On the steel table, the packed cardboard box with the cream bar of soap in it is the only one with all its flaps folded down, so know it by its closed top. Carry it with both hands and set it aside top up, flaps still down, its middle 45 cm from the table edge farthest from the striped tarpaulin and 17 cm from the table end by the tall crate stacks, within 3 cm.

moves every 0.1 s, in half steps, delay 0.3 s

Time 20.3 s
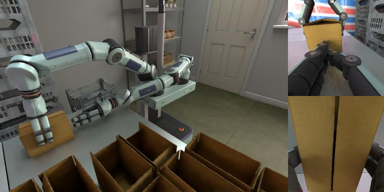C529 R389611370493600495564501423095t500437676i515555678m485555678e459541434 L414615401419509443442500582000t500480673i515473691m485473692e545597489

R529398523t500489500i500512500m500512500 L537484526
R536406528t500493500e528446527 L535484526
R534430527t500498500e527452524 L527486518
R526456522e520466519 L517492512
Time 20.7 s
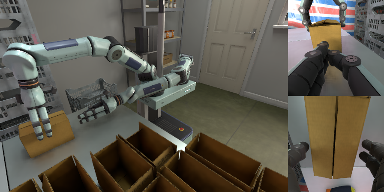C529 R391599372492600495564501423121t500426677i515569679m485569679e460537437 L421612406419509443442500582000t500480673i515473691m485473692e557592484

R512482512501500498500e509486510 L507498505
hold
Lt500478482
Lt500477481
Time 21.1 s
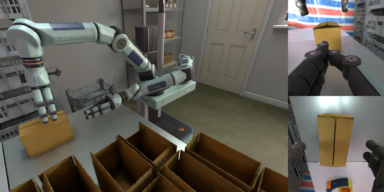C529 R397583377492600494564500423134t500420677i515577679m485577679e465527442 L427610410419509443442500582000t500480673i515473691m485473692e565588482

Lt500478482
Lt500478481
Lt500478482
Lt500478481
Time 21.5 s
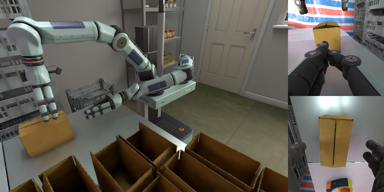C529 R398583377493600494564500423134t500420677i515577679m485577679e465527443 L427610410418509443443500582000t500480673i515473691m485473692e565588482

Lt500478482
Lt500478481
Lt500478482
Lt500478481
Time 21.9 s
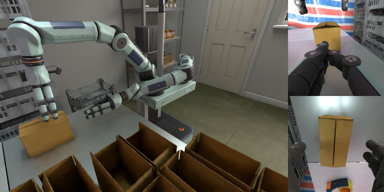C529 R398583377493600494564500423134t500420677i515577679m485577679e465527442 L427610410418509443443500582000t500480673i515473691m485473692e565588482

Lt500478482
Lt500478481
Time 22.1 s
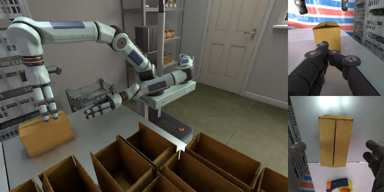C529 R398583377493600494564500423134t500420677i515577679m485577679e465527442 L427610410418509443443500582000t500480673i515473691m485473692e565588482

Lt500478482
Lt500478481
Lt500478482
Lt500478481
Lt500478482
Lt500478481
Lt500478482
Lt500478481
Lt500478482
Lt500478481
Lt500478482
Lt500478481
Lt500478482
Lt500478481
Lt500478482
Lt500478481
Lt500478482
Lt500478481
Lt500478482
Lt500478481
Lt500478482
Lt500478481
Lt500478482
Lt500478481
Lt500478482
Lt500478481
Lt500478482
Lt500478481
Lt500478482
Lt500478481
Lt500478482
Lt500478481
Lt500478482
Lt500478481
Lt500478482
Lt500478481
Lt500478482
Lt500478481
Lt500478482
Lt500478481
Lt500478482
Lt500478481
Lt500478482
Lt500478481
Lt500478482
Lt500478481
Lt500478482
Lt500478481
Lt500478482
Lt500478481
Lt500478482
Lt500478481
Lt500478482
Lt500478481
Lt500478482
Lt500478481
Lt500478482
Lt500478481
Lt500478482
Lt500478481
Lt500478482
Lt500478481
Lt500478482
Lt500478481
Lt500478482
Lt500478481
Lt500478482
Lt500478481
Lt500478482
Lt500478481
Lt500478482
Lt500478481
Lt500478482
Lt500478481
Lt500478482
Lt500478481
Lt500478482
Lt500478481
Lt500478482
Lt500478481
Lt500478482
Lt500478481
Lt500478482
Lt500478481
Lt500478482
Lt500478481
Lt500478482
Lt500478481
Lt500478482
Lt500478481
Lt500478482
Lt500478481
Lt500478482
Lt500478481
Lt500478482
Lt500478481
Lt500478482
Lt500478481
Lt500478482
Lt500478481
Lt500478482
Lt500478481
Lt500478482
Lt500478481
Lt500478482
Lt500478481
Lt500478482
Lt500478481
Lt500478482
Lt500478481
Lt500478482
Lt500478481
Lt500478482
Lt500478481
Lt500478482
Lt500478481
Lt500478482
Lt500478481
Lt500478482
Lt500478481
Lt500478482
Lt500478481
Lt500478482
Lt500478481
Lt500478482
Lt500478481
Lt500478482
Lt500478481
Lt500478482
Lt500478481
Lt500478482
Lt500478481
Lt500478482
Lt500478481
Lt500478482
Lt500478481
Lt500478482
Lt500478481
Lt500478482
Lt500478481
done
